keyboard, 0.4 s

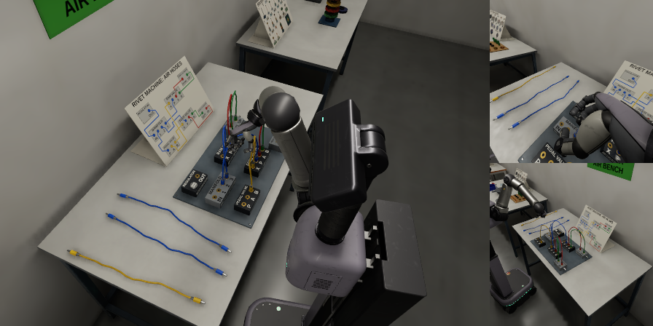R 16 835 764, 3 82 -57, -97 17 19, 15, tips 14 20 91, 14 59 92, 5 36 62, -8 34 55. Base. Camera 1118, 3 76 65, 100 -4 0

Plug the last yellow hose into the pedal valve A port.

> x1 B 16 126 5.2
